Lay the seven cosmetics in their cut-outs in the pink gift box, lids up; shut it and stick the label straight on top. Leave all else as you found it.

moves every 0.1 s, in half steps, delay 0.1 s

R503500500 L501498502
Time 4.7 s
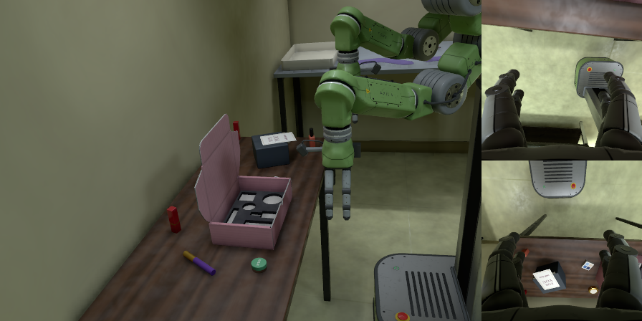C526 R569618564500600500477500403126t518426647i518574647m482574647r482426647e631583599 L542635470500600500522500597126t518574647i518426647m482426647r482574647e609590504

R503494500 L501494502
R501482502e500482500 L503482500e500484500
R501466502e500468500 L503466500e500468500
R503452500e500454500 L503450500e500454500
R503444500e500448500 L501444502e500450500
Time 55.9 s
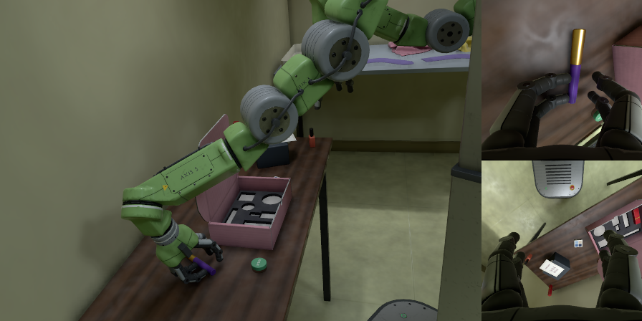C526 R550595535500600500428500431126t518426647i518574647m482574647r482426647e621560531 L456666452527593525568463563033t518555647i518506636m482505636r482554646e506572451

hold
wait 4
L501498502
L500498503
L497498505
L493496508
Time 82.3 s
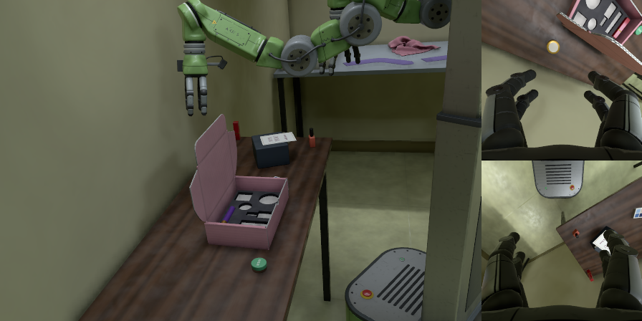C526 R572595608500600500427500431126t518426647i518574647m482574647r482426647e644560604 L457599547489597480512481403081t519549647i518452647m482451647r482548647e533570545

L503536500491538489500
L503536500493538488500
L503538500494536489500
L503538500494536489500
L503538500494538489500
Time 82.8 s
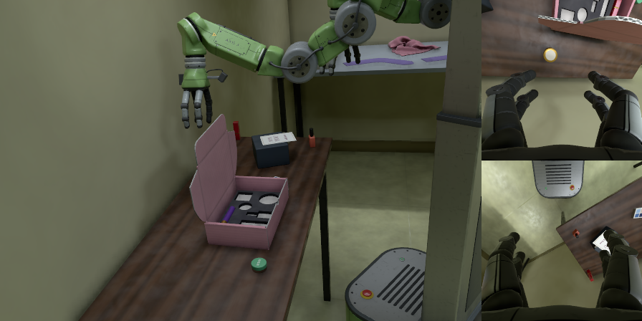C526 R572595608500600500427500431126t518426647i518574647m482574647r482426647e644560604 L457609546491597477478475406081t519549647i518452647m482451647r482548647e534574546

L503536500493538488500
L503536500493538488500
L503534500496534488500
L503520500498522494500
L504506499499508498500
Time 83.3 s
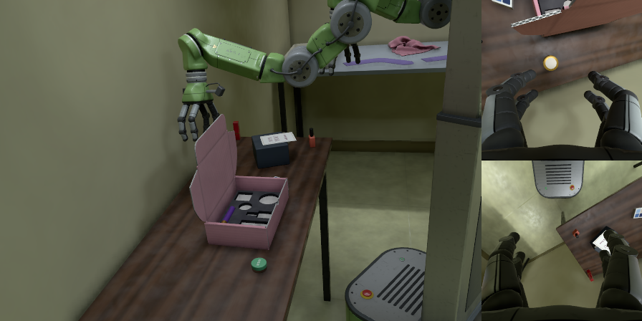C526 R572595608500600500427500431126t518426647i518574647m482574647r482426647e644560604 L457618547494596474446475419081t519549647i518452647m482451647r482548647e534576546

hold
hold
L503496500
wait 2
L502496499
hold
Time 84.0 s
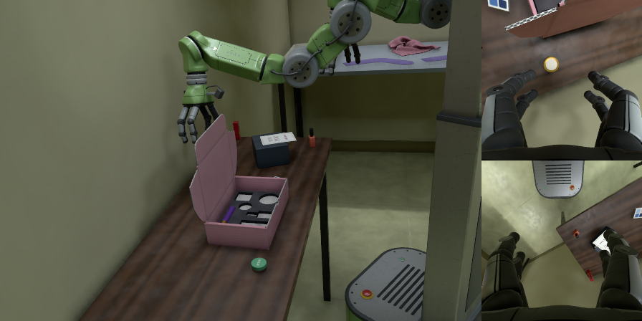C526 R572595608500600500427500431126t518426647i518574647m482574647r482426647e644560604 L457619546494596473445475420081t519549647i518452647m482451647r482548647e534576546

hold
hold
L504514499498516494500
L503530500496530488500
L503538500494538487500
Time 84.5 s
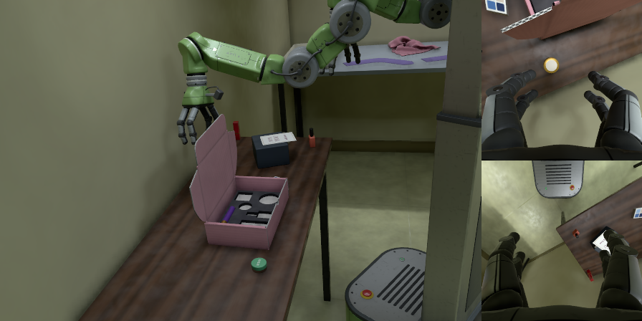C526 R572595608500600500427500431126t518426647i518574647m482574647r482426647e644560604 L457622546495596472436476427081t519549647i518452647m482451647r482548647e534576546

L501536502496538488500
L503538500496538488500
L503536500494536487500
L503536500496536485500
L503536500496536485500
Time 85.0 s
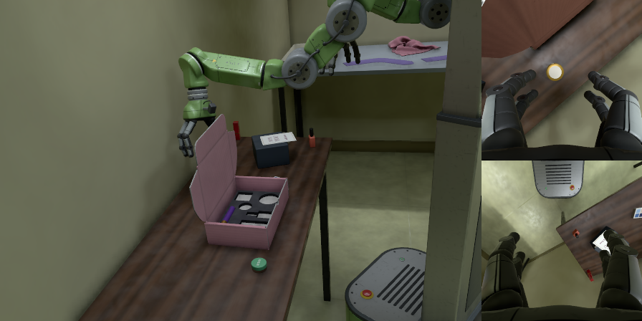C526 R572595608500600500427500431126t518426647i518574647m482574647r482426647e644560604 L457632546498595469413483453081t519549647i518452647m482451647r482548647e533577547

L503538500497538487500
L503538500497536487500
L503536500496536485500
L503532500497534487500
L503528500498530488500
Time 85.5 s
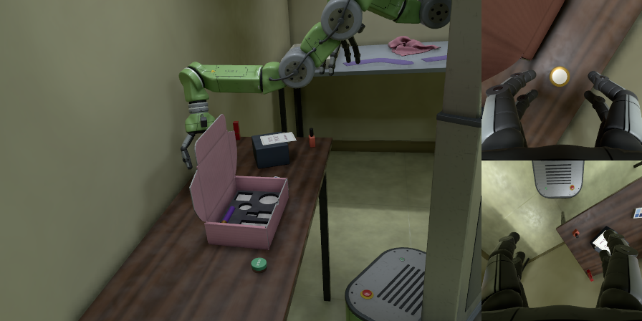C526 R572595608500600500427500431126t518426647i518574647m482574647r482426647e644560604 L457642546500594467401495484081t519549647i518452647m482451647r482548647e531576548

L503522500498524491500
L503514500498516494500
L503508500499510496500
hold
hold
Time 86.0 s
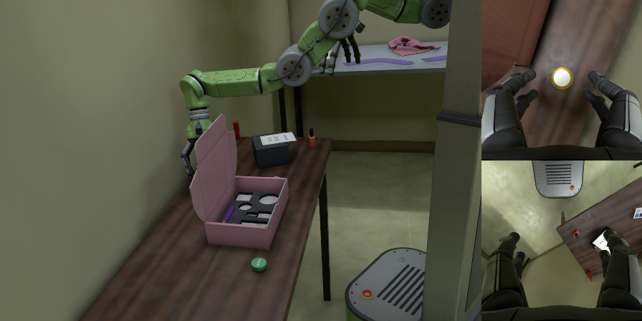C526 R572595608500600500427500431126t518426647i518574647m482574647r482426647e644560604 L457646546501594465400501498081t519549647i518452647m482451647r482548647e530575549

hold
Lt500506500i500494500m500507500r500508500
hold
Lm500507500r500507500
Lr500504500
hold
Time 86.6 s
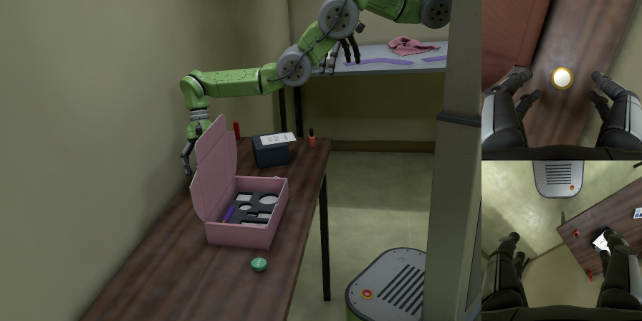C526 R572595608500600500427500431126t518426647i518574647m482574647r482426647e644560604 L457646546501594465400500497092t519554647i518446647m482459647r482557647e530575549

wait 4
L498498504t500494500i500504500m500493500r500496500
L492496506501498502500r500492500
L494496505r500497500
Li500503500r500497500
Lt500501500i500501500m500501500
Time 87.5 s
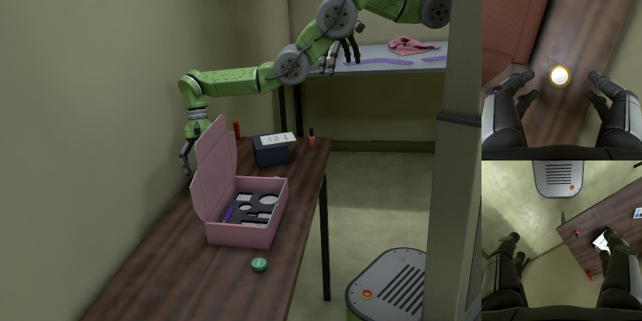C526 R572595608500600500427500431126t518426647i518574647m482574647r482426647e644560604 L455646547501594466400500496082t519549647i518450647m482452647r482552647e529574549

Lt500496500i500508500m500508500r500492500
Lt500505500i500505500m500506500r500506500
Lm500505500
Lr500508499
Lr500504499
Lt500501500
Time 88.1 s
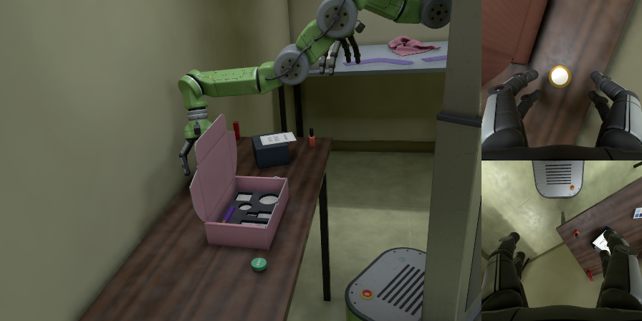C526 R572595608500600500427500431126t518426647i518574647m482574647r482426647e644560604 L455646547501594466400500496082t519553647i518455647m482459647r482556647e529574549

Lt500501500
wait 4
L504502499
L506508495
L508518491
L510528487
